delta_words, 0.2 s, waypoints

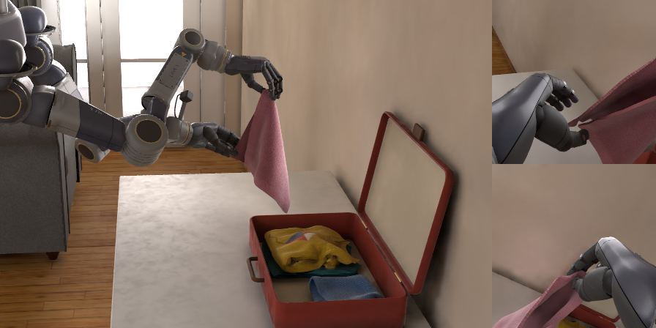R 70 516 1875, 50 87 2, 87 -50 4, 0, tips 7 48 121, 18 56 125, 4 62 128, -12 53 122, -27 53 109. L -12 671 1908, 86 47 -19, -21 0 -98, 47, tips 15 -16 124, 21 -78 125, 4 -78 125, -12 -78 121, -28 -80 109. Base. Camera 858, 1 35 94, 100 -2 0

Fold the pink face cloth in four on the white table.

R left 1t513526485i502480491m501484493r500498499l500500500 L right 12 down 6 near 3 tipaway 0 close 3t500499500i500503500m500501500r500500500l500502500 B500500500
